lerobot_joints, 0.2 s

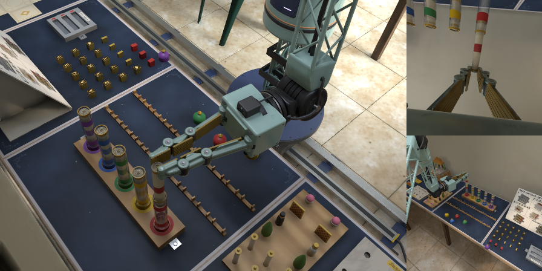R joints -36 61 106 -135 81 -9, 964 379 278, 99 -15 0, 15 99 0, 20. Torso joints 224. Base. Camera 1202 711 896, -43 -43 -79, -75 66 5
{"j1.pos": -35.6, "j2.pos": 61.0, "j3.pos": 106.2, "j4.pos": -134.9, "j5.pos": 80.9, "j6.pos": -9.3, "grip.pos": 11, "t1.pos": 223.7, "forward.pos": 0.0, "left.pos": 0.0, "turn_left.pos": 0.0}

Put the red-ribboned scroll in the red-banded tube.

{"j1.pos": -35.6, "j2.pos": 63.3, "j3.pos": 105.3, "j4.pos": -135.2, "j5.pos": 81.8, "j6.pos": -8.2, "grip.pos": 6, "t1.pos": 223.7, "forward.pos": 0.1, "left.pos": 0.0, "turn_left.pos": 0.0}
